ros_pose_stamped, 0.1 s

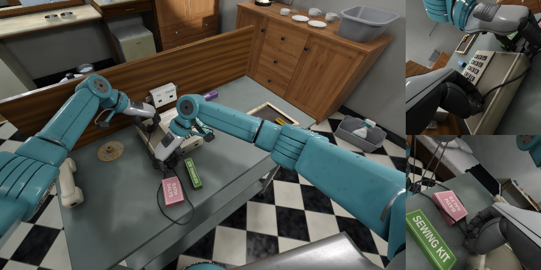R 456 4 27, 0 0 -100, -33 94 -1, 19, tips 16 30 125, 24 64 126, 7 64 125. L 610 54 64, 13 0 -99, -6 100 -1, 10, tips 14 -33 125, 23 -58 125, 6 -59 126. Base. Camera 126 -20 554, 62 -16 -76, -26 -97 0
right_pose: {position: {x: 0.4558, y: 0.0036, z: 0.0269}, orientation: {x: -0.167, y: 0.986, z: -0.002, w: 0.001}}
right_gripper: {position: 0.0186}
right_thumb: {thumb_x: 0.0161, thumb_y: 0.0303, thumb_z: 0.1247}
right_index: {index_x: 0.0242, index_y: 0.0642, index_z: 0.1256}
right_middle: {middle_x: 0.0070, middle_y: 0.0637, middle_z: 0.1250}
left_pose: {position: {x: 0.6101, y: 0.0542, z: 0.0635}, orientation: {x: -0.031, y: 0.997, z: -0.002, w: 0.064}}
left_gripper: {position: 0.0104}
left_thumb: {thumb_x: 0.0142, thumb_y: -0.0329, thumb_z: 0.1247}
left_index: {index_x: 0.0235, index_y: -0.0576, index_z: 0.1252}
left_middle: {middle_x: 0.0063, middle_y: -0.0588, middle_z: 0.1257}
base: {forward: 0.0000, left: 0.0000, turn_left: 0.000}

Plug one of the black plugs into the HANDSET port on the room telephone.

right_pose: {position: {x: 0.4519, y: 0.0017, z: 0.0260}, orientation: {x: -0.171, y: 0.983, z: 0.008, w: 0.063}}
right_gripper: {position: 0.0204}
right_thumb: {thumb_x: 0.0170, thumb_y: 0.0296, thumb_z: 0.1238}
right_index: {index_x: 0.0242, index_y: 0.0652, index_z: 0.1256}
right_middle: {middle_x: 0.0070, middle_y: 0.0635, middle_z: 0.1250}
left_pose: {position: {x: 0.6088, y: 0.0589, z: 0.0525}, orientation: {x: -0.031, y: 0.998, z: 0.006, w: 0.061}}
left_gripper: {position: 0.0000}
left_thumb: {thumb_x: 0.0181, thumb_y: -0.0563, thumb_z: 0.1164}
left_index: {index_x: 0.0219, index_y: -0.0475, index_z: 0.1211}
left_middle: {middle_x: 0.0056, middle_y: -0.0486, middle_z: 0.1212}
base: {forward: 0.0000, left: -0.0001, turn_left: 0.000}
